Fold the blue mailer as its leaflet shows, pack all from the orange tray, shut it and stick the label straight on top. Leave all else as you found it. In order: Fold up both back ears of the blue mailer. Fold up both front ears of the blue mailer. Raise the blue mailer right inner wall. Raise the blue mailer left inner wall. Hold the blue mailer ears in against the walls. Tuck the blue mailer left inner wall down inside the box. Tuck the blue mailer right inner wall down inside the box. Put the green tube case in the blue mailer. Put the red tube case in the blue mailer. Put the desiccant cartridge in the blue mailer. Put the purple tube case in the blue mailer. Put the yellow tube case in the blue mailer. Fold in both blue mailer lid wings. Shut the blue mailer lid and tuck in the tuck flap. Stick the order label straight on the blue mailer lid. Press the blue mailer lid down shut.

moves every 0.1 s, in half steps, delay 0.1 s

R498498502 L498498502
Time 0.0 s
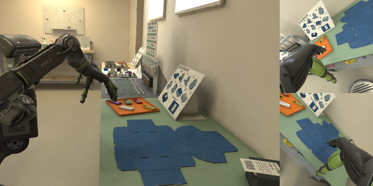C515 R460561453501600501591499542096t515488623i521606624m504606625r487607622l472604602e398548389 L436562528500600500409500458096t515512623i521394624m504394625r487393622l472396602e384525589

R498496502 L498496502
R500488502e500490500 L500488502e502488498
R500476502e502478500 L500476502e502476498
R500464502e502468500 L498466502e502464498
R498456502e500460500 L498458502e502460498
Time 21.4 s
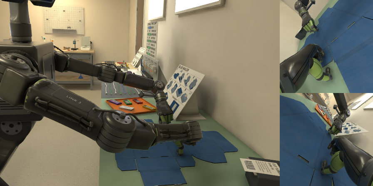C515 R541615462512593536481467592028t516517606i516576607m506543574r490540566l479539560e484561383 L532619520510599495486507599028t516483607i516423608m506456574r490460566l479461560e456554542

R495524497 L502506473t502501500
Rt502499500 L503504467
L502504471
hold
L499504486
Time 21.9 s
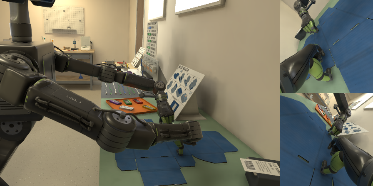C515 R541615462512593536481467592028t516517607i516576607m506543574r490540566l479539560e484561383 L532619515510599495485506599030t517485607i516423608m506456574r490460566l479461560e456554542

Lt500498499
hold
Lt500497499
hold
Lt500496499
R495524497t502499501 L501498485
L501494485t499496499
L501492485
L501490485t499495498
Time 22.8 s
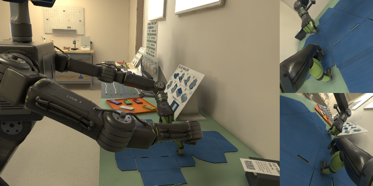C515 R541615462512593536481467592028t517517607i516576607m506543574r490540566l479539560e484561383 L532619515510599495485507599030t517485608i516423608m506456574r490460566l479461560e456554542

L501488485
L501488485t499495497
L502486483t499494497
L502484481
Rt500499500 L501484479
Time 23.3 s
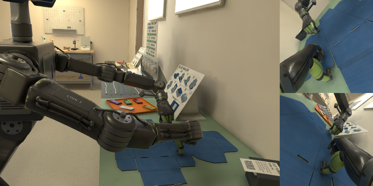C515 R541615462512593536481467592028t517517607i516576607m506543574r490540566l479539560e484561382 L532617515510599495485507599029t516484608i516423608m506456574r490460566l479461560e455553543

L501486479t499495496
L503484477t499494496
L503484477
L502484475
L502482489t500503501
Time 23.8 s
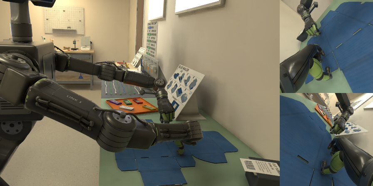C515 R541615462512593536481467592028t516517607i516576607m506543574r490540566l479539560e484561382 L532614512510599494486507599023t516478604i516423608m506457574r490460566l479461560e455552543

L501476487502500502500t501505502
L502470481504500501500
L504468470504500501500e506476501
L505472466e507478496
L505474460t500501500
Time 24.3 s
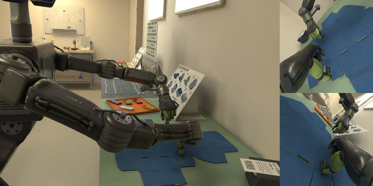C515 R541615462512593536481467592028t516517607i516576607m506543574r490540566l479539560e484561383 L533607506509600497486504599028t516482606i516423608m506457574r490460566l479461560e456547544

L506478455496502499500
L507484451489502498500
L507492449485502497500
L505502452479502497500
L505512460472502492500
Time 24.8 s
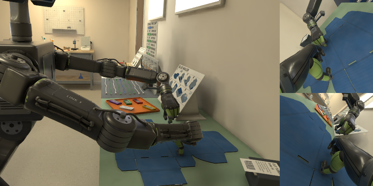C515 R541615462512593536481467592028t516517607i516576607m506543574r490540566l479539560e484561383 L535604493511598486487515598028t516483606i516423608m506457574r490460566l479461560e458549540

L502522473467504483500
Rt502499501 L499530488470504478500
L499538504483502488500
L500542510
L500538508e501510487
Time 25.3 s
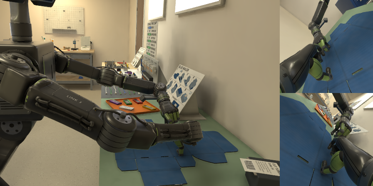C515 R541615462512593536481467592028t516517607i516576607m506543574r490540566l479539560e484561383 L536612489521592466493536593028t516483606i516423608m506457574r490460566l479461560e455560538

R493520495 L497536507
R494508491 L499532504
R497494476503498503500 L500528502
R503480452495500503500
R512476427484504504500t501498500e504466456 L495526503500500500500
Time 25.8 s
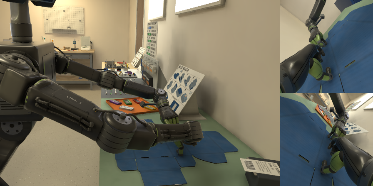C515 R541613457511593534480469593029t517516607i516576607m506543574r490540566l479539560e484560379 L536616490521592468492534594027t516481606i516423608m506457574r490460566l479461560e456561536

R515490412475504506500t499500499e505458460
R514506409468504505500e506466472 Lt500503501
R513518415470504505500e502476481
R512520434476502503500 Lt500504501
R505526466486502503500
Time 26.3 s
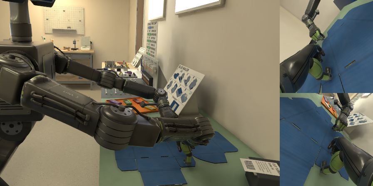C515 R545615435508599512485489598028t517517607i516576607m506543574r490540566l479539560e485552372 L536617490522593469492533594027t516481607i516423608m506457574r490460566l479461560e456561536

R500522500
R496512519 Lt501504500
R496502526 Lt501505500
R496502530
R496502526
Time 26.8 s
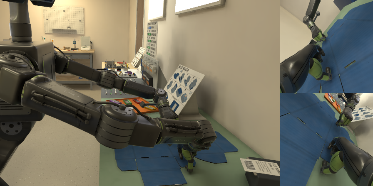C515 R544618435507599508485493599028t516517607i516576607m506543574r490540566l479539560e485553375 L536617490522593469492533594027t515482607i516423608m506457574r490460566l479461560e456561536

R496502519t499501500 Lt501505500
R497502515500498500500
Lt502505500
Rt499503499 L495522505
Lt502505500
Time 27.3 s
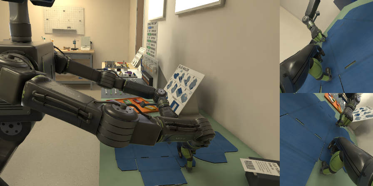C515 R545618437508599507485494599030t517515607i516576607m506543574r490540566l479539560e485553375 L536617490522593469493533594028t515483607i516423608m506457574r490460566l479461560e456561536

Rt498504498
R497500513 Lt502505500
R497496515
R498492517t498504498
R498490517
R497488515t499505498
R497488513
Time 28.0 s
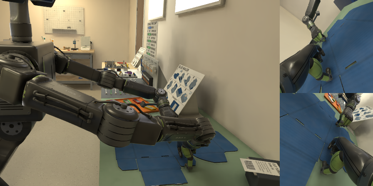C515 R545617437508599507485494599029t516516607i516577607m506543574r490540566l479539560e486553375 L536616490522592469492533594029t515484607i516423608m506457574r490460566l479461560e456561536

R497488513 Lt503504500
R497486515
R496486517
R496486517t499504497 Lt503503499
R496486519
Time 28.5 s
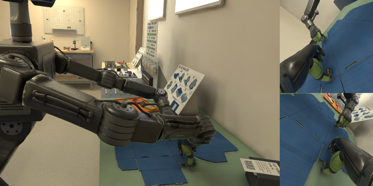C515 R545615437508599507485494599028t516517607i516577607m506543574r490540566l479539560e486552374 L536616490522592469493533594029t516484607i516423608m506457574r490460566l479461560e456561536

R496486519
R495484522t498504497
R495484522
R494480526
R493476532500498500500 Lt503502499
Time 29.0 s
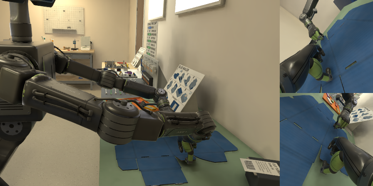C515 R545612438508599507486494599028t516517607i516577607m506543574r490540566l479539560e486550374 L536617490522593469493533594029t516484607i516423608m506457574r490460566l479461560e456561536

R492472539498498500500
R490472545496498501500t499503498e511476520
R489474552
R489480558 Lt504502499
R489490558504498501500
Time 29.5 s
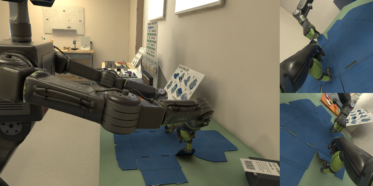C515 R543602447508600505485496599025t516520605i516577607m506543574r490540566l479539560e488544378 L536617491522593469493533594029t515484607i516423608m506457574r490460566l479461560e456561536

R489500560511498502500t499500499
R490508556517498502500t500498500
R491514551523498503500t500496501
R493522543529496502500t500495501
R492530528538494495500t500494502
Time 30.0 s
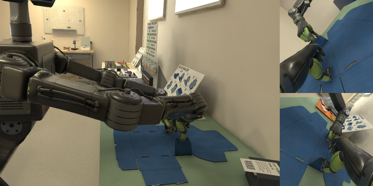C515 R541603462507598521483480597026t515519606i516577607m506543574r490540566l479539560e488550383 L536617491522593469493533594029t516483607i516423608m506457574r490460566l479461560e456561536

R491530516539496489500t501496501
R496538499523498491500t501497500
R500540492t501498500e491524504
R500538492e496514509
R501534494e496514511 L490518500
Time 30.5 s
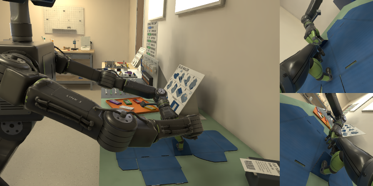C515 R541611463511592538480465591029t516516607i516577607m506543574r490540566l479539560e484561382 L537617491522593469493533594029t516483607i516423608m506457574r490460566l479461560e456561536

R499534496e495516513 L491506506
R500528498 L488492521497500503500
R498528498 L488480548503498505500
L490478572512496508500t501501500
Rt500494501 L491492588523496511500t498500500
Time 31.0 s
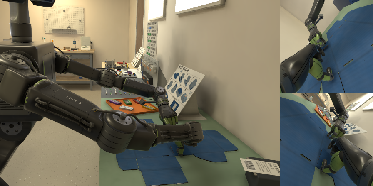C515 R541615461511592537480466592025t516520606i516577607m506543574r490540566l479539560e484561383 L534614497519594472491530595029t519484607i516423608m506457574r490460566l479461560e454558541

R497524503502500502500 L488508593528496514500t497499500
Rt500494501 L491518586525496513500e505476505
Rt499494501 L493524567521496510500e508482498
Rt499493501 L497526533513498505500
L498524502
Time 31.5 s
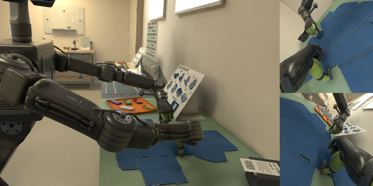C515 R541615462511592536480466592027t517518606i516577607m506543574r490540566l479539560e484561383 L531618520510599494486508599029t516483607i516423608m506457574r490460566l479461560e455553543

L502512483
L504504474
Rt499493500 L504504470
L502504475
hold
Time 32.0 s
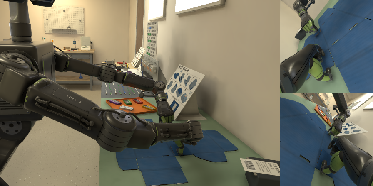C515 R541614462511593536480466592029t516516607i516577607m506543574r490540566l479539560e484561383 L532619517510599495485506599031t516485607i516423608m506457574r490460566l479461560e456554542

Lt500497499
hold
Rt499496500
Lt500496498
Lt500495498
Rt499496500 L502502481
L503496485t500495498
Rt499496500 L503492485496500501500t500495498
Rt499496500 L503490485t500495498
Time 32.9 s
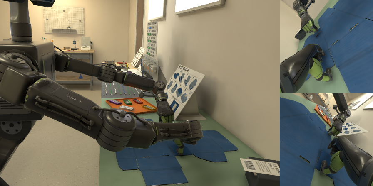C515 R541614462511593536481466592028t516517607i516577607m506543574r490540566l479539560e484561383 L532619517510599495485506599030t516484608i516423608m506457574r490460566l479461560e456554542

L502490483t499495497
Lt499495497
Lt499494497
hold
Lt499495497
Lt499495496
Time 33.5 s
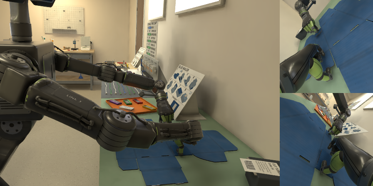C515 R541614462511593536481467592028t516517607i516577607m506543574r490540566l479539560e484561383 L532618517510599495484507599029t516483607i516423608m506457574r490460566l479461560e455553543

L504492481
L504490481
L503488479
Rt498496500 L503486479
L503486477
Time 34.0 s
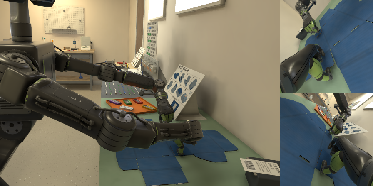C515 R541614462511593536481467592029t516517607i516577607m506543574r490540566l479539560e484561383 L532616517510599495484507599028t516483607i516423608m506457574r490460566l479461560e455552543

L503488477
hold
Lt499497497
hold
Rt499497500 L503498479
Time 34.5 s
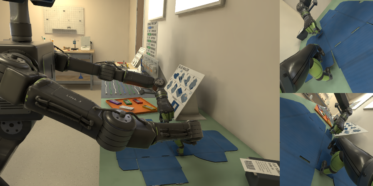C515 R541614462511593536481467592029t516516607i516577607m506543574r490540566l479539560e484561383 L532615517510599495484507599028t516482606i516423608m506457574r490460566l479461560e455552544

L503496479
L503492477
L504488474
Rt500497500 L504486472t500498498
L504484470
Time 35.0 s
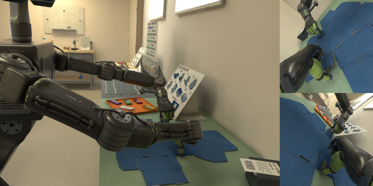C515 R541614462512593536481467592028t516517606i516577607m506543574r490540566l479539560e484561383 L532613516510599495484506599028t516482606i516423608m506457574r490460566l479461560e455551545

L504478464500502502500
L504478462502502502500
L503490469
hold
hold
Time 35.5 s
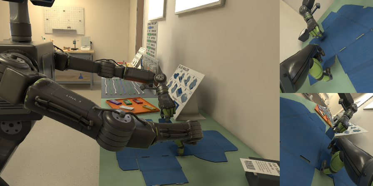C515 R541615462512593536480466592028t515517606i516577607m506543574r490540566l479539560e484561383 L533608513510599497484504599028t516482606i516423608m506457574r490460566l479461560e455548545

L503496469
L506484454500502502500t500498498
L507482441498502500500e512488489
L507490439496502501500t500500499
Rt501496501 L507498441490502500500
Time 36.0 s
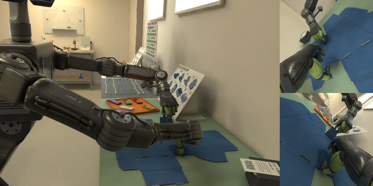C515 R541615462512592536480466592028t515517606i516577607m506543574r490540566l479539560e484561383 L534602504510599497484504599024t515479605i516423608m506457574r490460566l479461560e457545544

L507504443485502499500t501503500
L507510449479502499500t501504501
Rt501494501 L504516456472504496500t501505501
L501526469468504485500t501505501
L500532482466504477500
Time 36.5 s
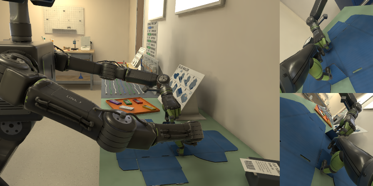C515 R541615461511592537481466592027t516518606i516577607m506543574r490540566l479539560e484561383 L536605490515596477488525596028t516483606i516423608m506457574r490460566l479461560e457553540

Rt500493501 L500536498476502483500
L500542508
L498542511
L500536508
L499534506
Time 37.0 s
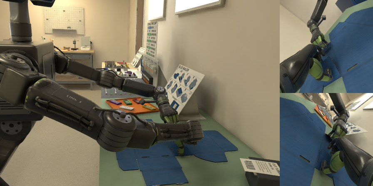C515 R541614462511592536480466592028t516517607i516577607m506543574r490540566l479539560e484561383 L536615491522592467492536593029t516484607i516423608m506457574r490460566l479461560e455561537

L500532502
Rt500494500 L500526502
R496526501 L500524500
R500514498 L500512502t501504501e499498504
R501500496 L499496504t501505501
